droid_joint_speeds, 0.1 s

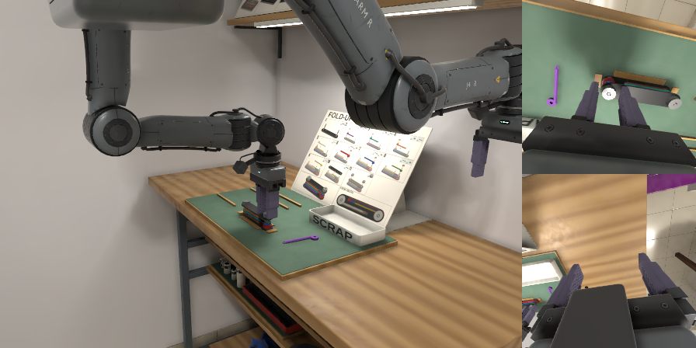R joints 39 -3 -5 61 2 -100 3, 636 -194 224, 0 0 -100, 0 -100 0, 94. L joints -10 0 2 100 -17 -90 16, 369 235 64, 1 0 -100, -1 100 0, 35. Torso joints 651. Base. Camera -161 -628 452, 49 83 -28, 86 -51 0

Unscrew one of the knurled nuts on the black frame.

[0.00, 0.00, 0.00, 0.00, 0.00, 0.00, 0.00, 0.00, 0.12, -0.07, 0.24, -0.10, -0.96, -0.07, -1.38, 0.63, 0.000, 0.000, 0.000, 0.00]
